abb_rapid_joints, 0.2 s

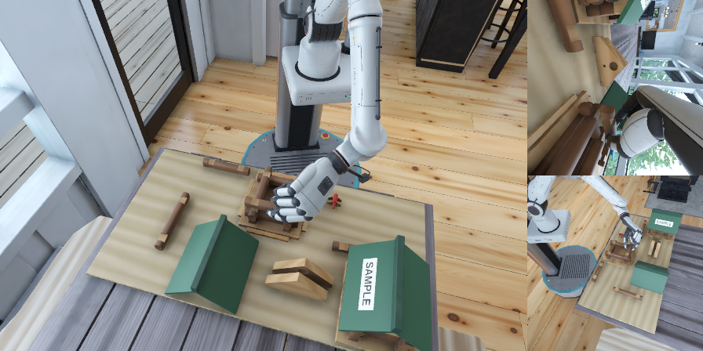R joints 1 37 102 -103 63 49, 656 -238 100, -29 -74 -61, 93 -37 -1, 6, tips 22 47 176, 22 85 177, 9 64 89, -14 60 80, -31 59 72. Torso joints 473. Base. Camera 1177 -322 872, -63 7 -77, 10 99 0
MoveAbsJ [1.3,36.8,102.2,-102.6,62.7,48.9], vmax, fine, tool0;
g_MoveTo 6.1;
Set_thumb [21.7,47.0,176.0];
Set_index [22.3,84.8,177.5];
Set_middle [9.3,64.0,89.1];
Set_ring [-14.1,60.4,79.7];
Set_little [-31.0,59.3,72.4];
Set_torso [472.8];
Set_base [0.0,0.0,0.0];

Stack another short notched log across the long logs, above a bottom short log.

MoveAbsJ [1.3,37.3,103.2,-104.8,62.6,52.6], vmax, fine, tool0;
g_MoveTo 0.0;
Set_thumb [22.7,59.9,172.3];
Set_index [24.1,72.3,173.3];
Set_middle [9.3,64.0,89.0];
Set_ring [-14.8,60.1,80.1];
Set_little [-30.2,58.8,72.9];
Set_base [0.1,0.0,0.0];
